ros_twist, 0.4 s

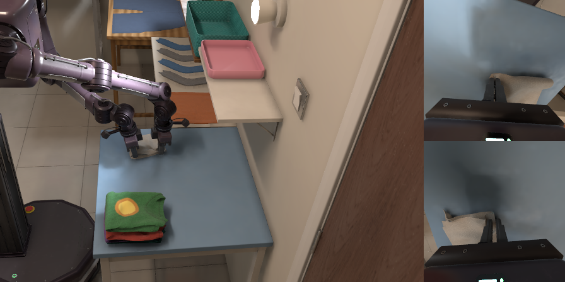R 539 9 17, -6 4 -100, 15 -99 -5, 7. L 436 -10 17, 17 7 -98, -15 99 4, 2. Base. Camera 440 -1365 1203, 17 76 -63, 99 -14 9

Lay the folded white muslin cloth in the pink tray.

right_twist: {linear: {x: 0.001, y: 0.005, z: 0.025}, angular: {x: 0.02, y: 0.00, z: 0.02}}
right_gripper: {position: 0.006}
left_twist: {linear: {x: 0.001, y: 0.005, z: 0.028}, angular: {x: 0.02, y: -0.01, z: 0.02}}
left_gripper: {position: 0.003}
cmd_vel: {linear: {x: 0.000, y: 0.000}, angular: {z: 0.000}}
